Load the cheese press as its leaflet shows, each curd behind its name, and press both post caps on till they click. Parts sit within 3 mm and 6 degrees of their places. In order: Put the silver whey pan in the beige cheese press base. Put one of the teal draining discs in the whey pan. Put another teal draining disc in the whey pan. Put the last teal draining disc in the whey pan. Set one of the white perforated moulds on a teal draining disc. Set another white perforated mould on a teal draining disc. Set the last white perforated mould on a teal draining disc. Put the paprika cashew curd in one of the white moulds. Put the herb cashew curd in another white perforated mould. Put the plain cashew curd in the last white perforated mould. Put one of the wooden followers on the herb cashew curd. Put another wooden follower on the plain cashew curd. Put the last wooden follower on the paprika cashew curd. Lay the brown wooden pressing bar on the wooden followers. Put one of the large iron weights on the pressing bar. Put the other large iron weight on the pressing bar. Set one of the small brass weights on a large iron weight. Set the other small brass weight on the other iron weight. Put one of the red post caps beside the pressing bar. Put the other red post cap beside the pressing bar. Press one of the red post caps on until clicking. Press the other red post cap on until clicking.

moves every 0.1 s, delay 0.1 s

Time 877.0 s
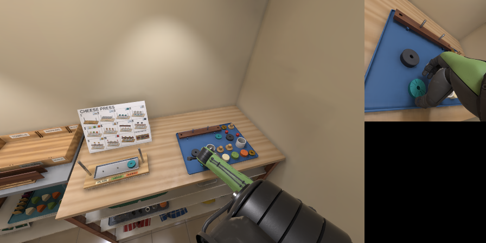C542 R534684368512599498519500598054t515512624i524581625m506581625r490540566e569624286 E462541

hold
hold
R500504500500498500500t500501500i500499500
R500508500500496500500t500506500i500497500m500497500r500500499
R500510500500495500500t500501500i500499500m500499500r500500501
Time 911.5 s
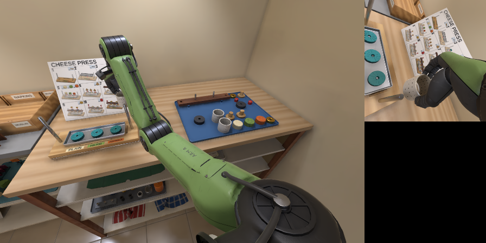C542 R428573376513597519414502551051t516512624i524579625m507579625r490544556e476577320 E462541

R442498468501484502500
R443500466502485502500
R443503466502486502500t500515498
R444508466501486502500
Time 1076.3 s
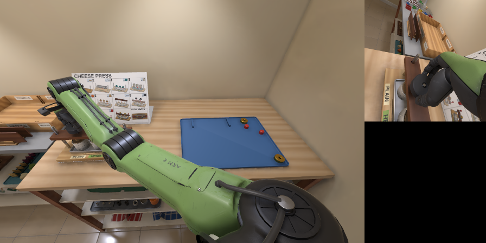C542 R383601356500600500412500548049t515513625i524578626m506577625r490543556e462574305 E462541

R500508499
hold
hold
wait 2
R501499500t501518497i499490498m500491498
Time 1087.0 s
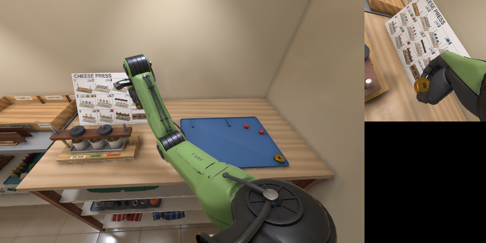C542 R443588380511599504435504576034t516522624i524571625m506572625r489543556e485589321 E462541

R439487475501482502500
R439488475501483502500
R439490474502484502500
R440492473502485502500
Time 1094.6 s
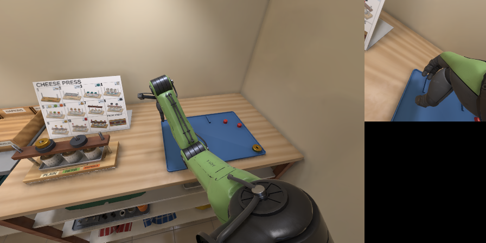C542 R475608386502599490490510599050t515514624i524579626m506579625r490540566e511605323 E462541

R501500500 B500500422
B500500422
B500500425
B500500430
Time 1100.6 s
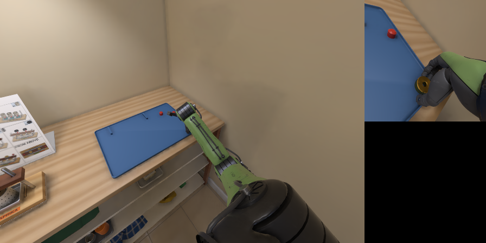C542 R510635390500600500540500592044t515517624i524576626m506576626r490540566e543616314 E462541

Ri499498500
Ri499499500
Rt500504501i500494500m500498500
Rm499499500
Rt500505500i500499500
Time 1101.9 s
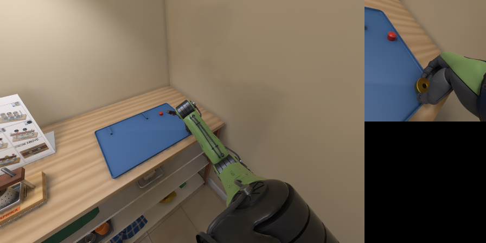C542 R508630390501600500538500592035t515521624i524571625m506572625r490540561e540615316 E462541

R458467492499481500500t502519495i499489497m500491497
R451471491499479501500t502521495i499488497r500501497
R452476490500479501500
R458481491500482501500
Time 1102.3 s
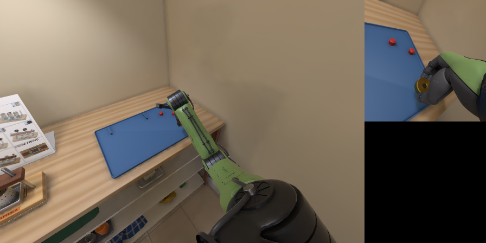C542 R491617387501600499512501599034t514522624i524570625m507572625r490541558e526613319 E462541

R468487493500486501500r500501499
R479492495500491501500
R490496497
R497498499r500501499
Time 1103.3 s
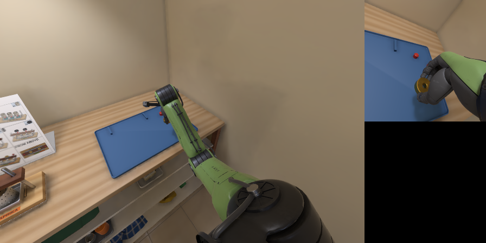C542 R479612384500600499494501600034t514522624i525570625m507572625r490543556e519612319 E462541

Rt504521495m499491498
hold
hold
B500500502
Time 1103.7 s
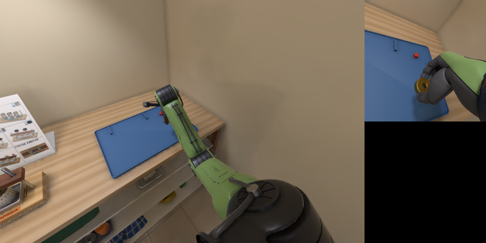C542 R479613384500600499494501600034t516522624i525570625m506571625r490543556e519612319 E462541

B500500510
B500500525
B500500542
R498499499500499500500 B500500556
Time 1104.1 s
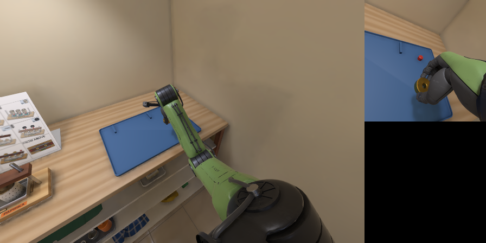C542 R479613384499600499494501600034t516522624i525570625m506571625r490543556e518612319 E462541

R498499499 B500500566
Rt501521494 B500500572
R499499500 B500500574
B500500572
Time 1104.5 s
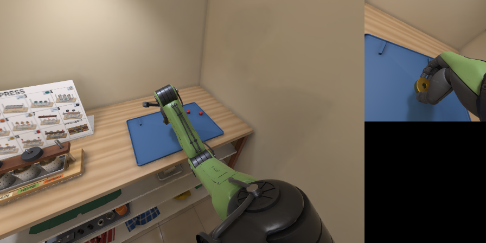C542 R479613384500600499493501600034t515522624i525570625m506572625r490543556e518612319 E462541

B500500566
B500500557
R501499499 B500500545
B500500530
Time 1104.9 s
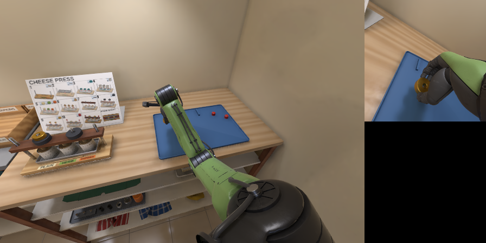C542 R479612384500600499493501600034t515522624i525570625m506572625r490543556e519612319 E462541

R502499500 B500500513
R502499500
R502500500500500500500
hold
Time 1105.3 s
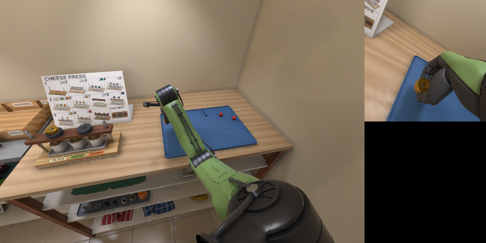C542 R479613384500600499494501600034t515522624i525570625m506572625r490543556e519612319 E462541

hold
hold
R491496498500496500500
R479492495500491500500
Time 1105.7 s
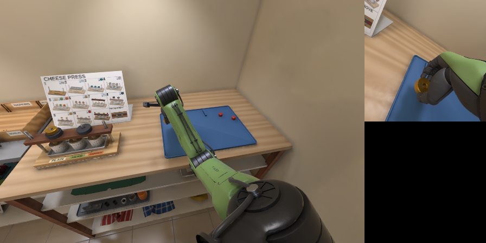C542 R478612384500600499492501600034t515522624i525570625m506572625r490543556e518612319 E462541

R464486492500486500500
R453482489500481500500
R445480487500478500500
R441479485500477500500
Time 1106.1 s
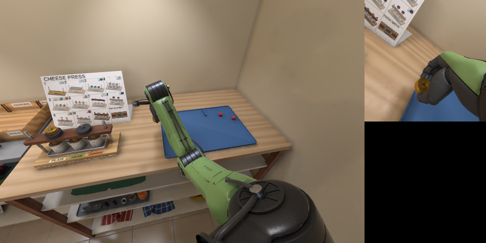C542 R461606380500600499467501594034t515522624i525570625m506572625r490543556e504608318 E462541

R439478484500478501500
R439477484500479501500
R439477483500480501500
R440478482500481501500
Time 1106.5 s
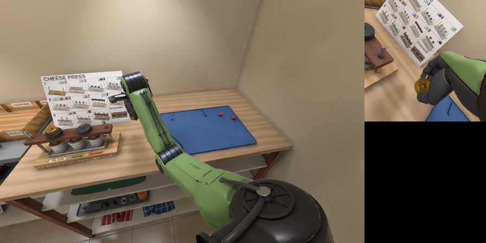C542 R436597374500600499440501580034t515522624i525570625m506572625r490543556e485598315 E462541

R440479481500483501500
R440480480500484501500
R440482479501486501500
R440485479501487502500
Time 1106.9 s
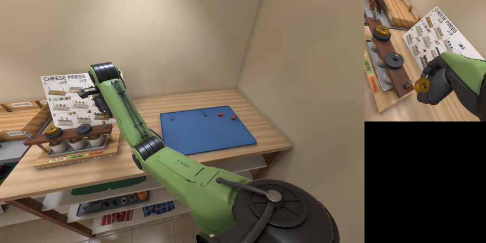C542 R411589366500600499422501563034t515522624i525570625m506572625r490543556e471584312 E462541

R444492480501489502500
R451500482501491501500
R468510488500495500500
R485515495500498500500
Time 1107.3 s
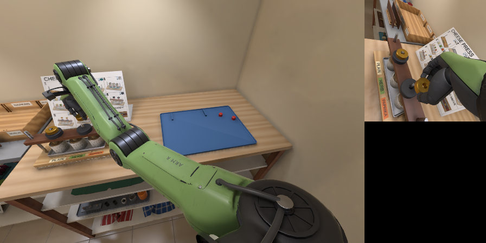C542 R391588359500600500415500552034t515522624i525570625m506572625r490543556e463573308 E462541

R496512499
R500505500
R500500500500500500500
R500500499500500500500
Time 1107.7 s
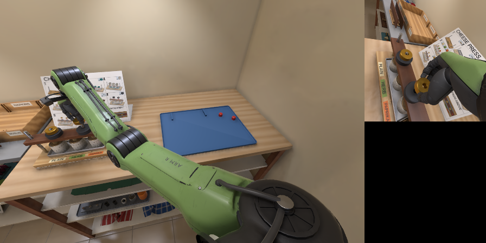C542 R389592358500600500414500552034t515522624i525570625m506572625r490543556e463574307 E462541

hold
R500501500501499500500
R499502500502498500500t503520495i497488497m500491497
R499503499502497500500
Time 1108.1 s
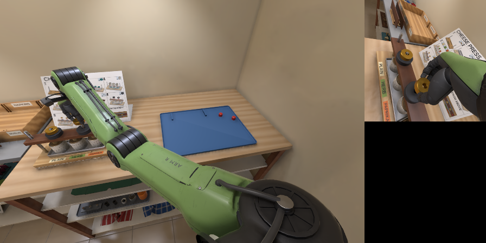C542 R389592358500600501414499550034t515522624i524570625m506572625r490543556e463574307 E462541

R499503499502497500500
R500504500
R500506500501498499500
R500508500
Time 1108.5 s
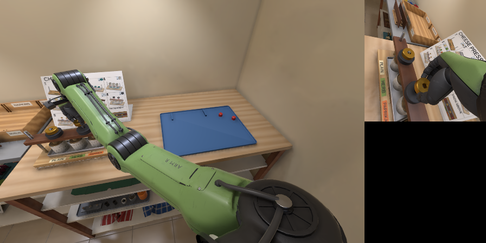C542 R389594358500600503412499547034t515522624i523570625m506571625r490543556e463576306 E462541

R500510500
R500511499
R501511500
R501507500
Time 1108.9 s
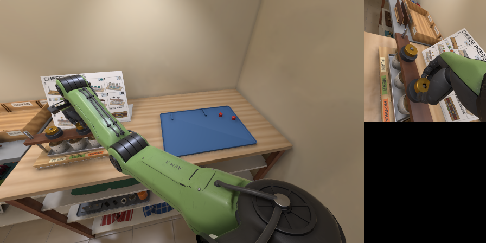C542 R389599358500600503412499547034t515522624i523570625m506571625r490543556e464578306 E462541

R500502500500500500500
hold
hold
R500500500t501515497i499491498m500494498
Rt500505499i500497499m500498499
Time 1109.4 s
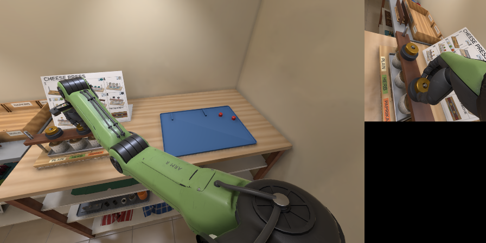C542 R389600358500600503412499547034t515522624i523570625m506571625r490543556e464579306 E462541

Rt500499500i500501500m500501500
Rt500498500i500502500m500502500
Rt500497500i500503500m500503500
Rt500496500i500504500m500504500
Ri500505500m500504500r500498504
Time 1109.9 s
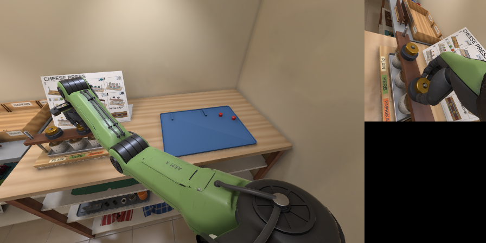C542 R389600359500600503412499547041t515518624i523574625m506575625r490543556e464579306 E462541

Rr500499505
Rr500500506
Rr500499506
R500498499
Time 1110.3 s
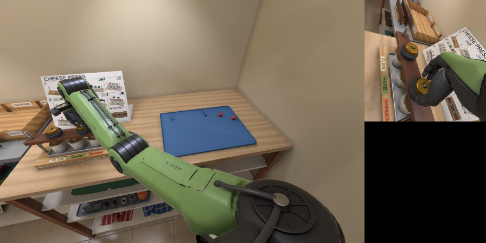C542 R389600359500600503412499547047t515516624i523578625m506578625r490542561e464579306 E462541

R500490500r500499503
R502479501500501500500
R513470507499505500500r500500501
R526467515497510499500
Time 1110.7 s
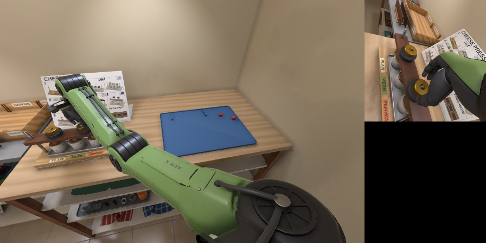C542 R390594359500600503412499548047t515516624i523578625m506578625r490540565e464576307 E462541

R540476523495513497500
R550488529493515494500
R556500531492516493500
R557504532493517493500
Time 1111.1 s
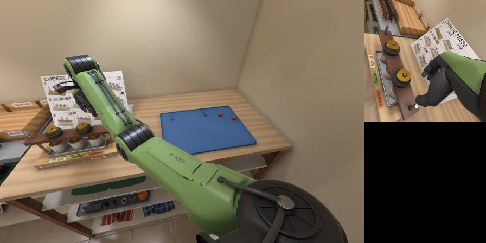C542 R407586369506600495423508564047t515516624i523578625m506578625r490540566e470574316 E462541

R557507531493517494500
R558508530494517494500
R559510529495517494500
R559510528495517495500
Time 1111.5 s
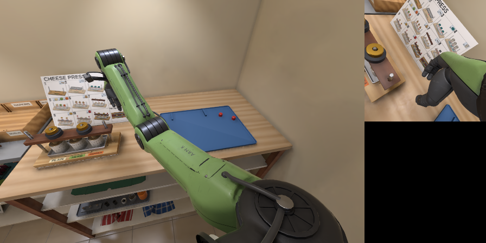C542 R431589380511598483442520579047t515516624i523578625m506578625r490540566e482576324 E462541

R560510527496518495500
R561510525497518495500
R561511524498518496500
R561510523498518496500
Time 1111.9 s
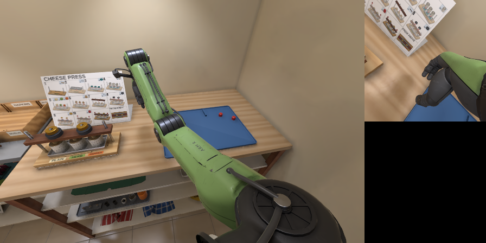C542 R456593391512596475466528590047t515516624i523578625m506578625r490540566e495579331 E462541

R562511521499518496500
R563511520499518496500
R563510518500518496500
R563510517500518496500
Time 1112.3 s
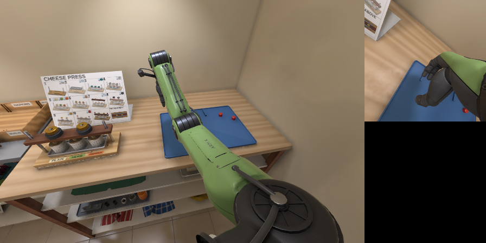C542 R481597400510595470493531595047t515516624i523578625m506578625r490540566e509581336 E462541

R564510514501519496500
R564510513501519496500
R564509511502519496500
R564509510503519496500
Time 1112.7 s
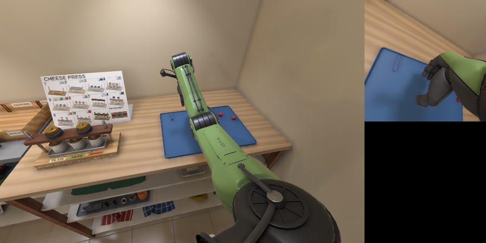C542 R507601406507595468521530593047t515516624i523578625m506578625r490540566e524582338 E462541

R564510509503519495500
R564510509504519495500
R564510508505519495500
R563510508506519495500
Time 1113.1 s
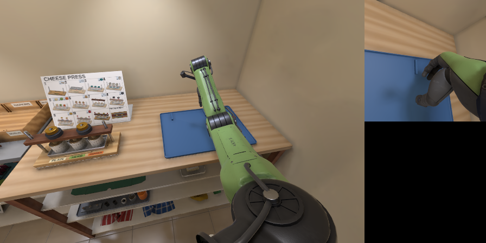C542 R534605411505596472548523585047t515516624i523578625m506578625r490540566e539582338 E462541

R563512507506518495500
R562514506507517495500
R561517506508517495500
R558522505509516495500
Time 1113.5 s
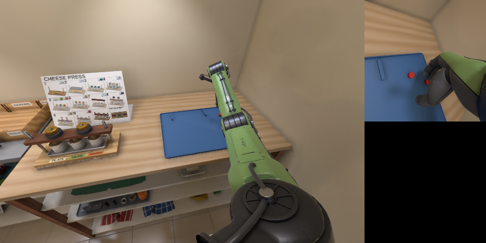C542 R561611414505598479569512571047t515516624i523578625m506578625r490540566e551582335 E462541

R549529503508514495500
R537534502507511496500
R521532501505507498500
R507525501
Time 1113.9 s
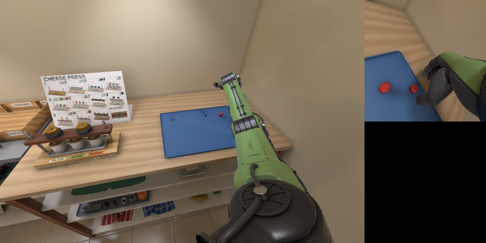C542 R580623416507599489582501557047t515516624i523578625m506578625r490540566e557584333 E462541

R500513500
hold
hold
hold
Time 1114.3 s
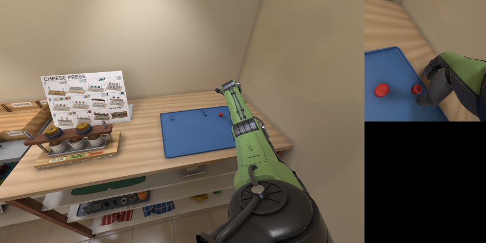C542 R580628416507599490583500556047t515516624i523578625m506578625r490540566e556585332 E462541

R499500500
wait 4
R499500500t500505500i500495500m500495500
hold
Rt500505500i500495500m500495500
Rt500504500i500496500m500496500
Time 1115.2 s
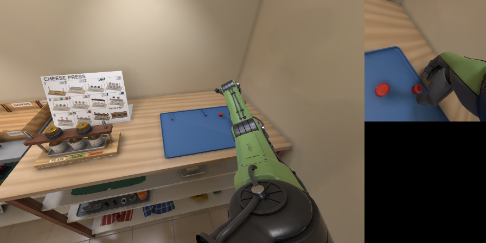C542 R580629416507599490582500557039t515520624i523573625m506574625r490540566e556586332 E462541

Rt500504500m500497500
Rt500504499
Rt500501500
Rt500504499i500497499m500497499
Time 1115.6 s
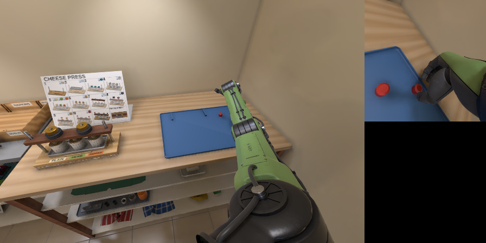C542 R580629416507599490582500557031t515524624i523570625m506570625r490540566e556586332 E462541

R499503499t500499500i500499500m500499500
R497509498500501500500t500503500i500498500m500498500
R496514497t500498501i500501501m500501501
R498516498
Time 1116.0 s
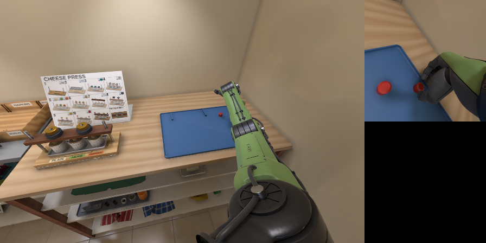C542 R579632416507599490583500556028t515526624i523568625m506568625r490540566e556587332 E462541

R500513499
Rm500501500
hold
hold
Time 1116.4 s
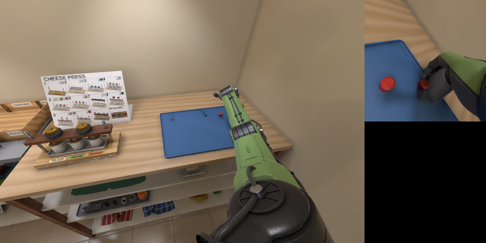C542 R579635415507599490583500556031t515524625i523570626m506570625r490540566e556588331 E462541

hold
hold
R500499500
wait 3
Rt500506500i500494500m500495500
hold
Rt500506500i500493500m500495500
Rt500505500i500493500m500495500
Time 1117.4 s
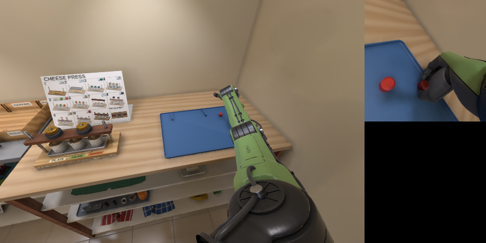C542 R579635415507599490583500556021t515529625i523564626m506566626r490540566e556588331 E462541

Rt500500499i500493500m500494500
Rt500502499i500497499m500499499
R500500500t501508498i500497498m500499498r500500499
Rt501514497i499497498m500498498r500500497
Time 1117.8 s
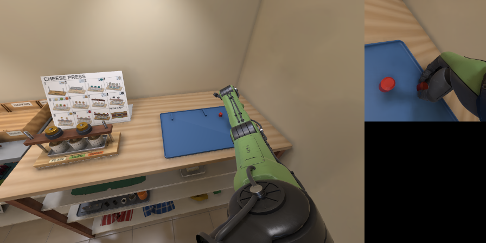C542 R579635415507599490583500556019t515528625i524560626m506563625r490540566e556588331 E462541

Rt501515496i499495498m500496498
Rt501513497i499493498m500495499r500500497
R499494500t502511497m500494498r500500497
R499485500
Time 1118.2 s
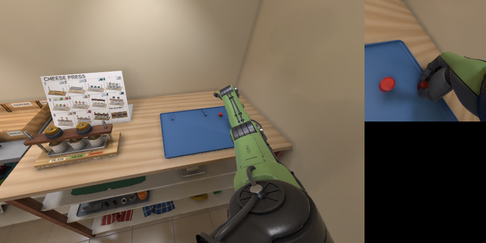C542 R579635415507599490583500556017t515531624i524561626m506564625r490540562e556588331 E462541

R491474499500499499500r500500497
R477465497499496499500
R462464494498492499500t501512497r500501497
R450468491498489500500
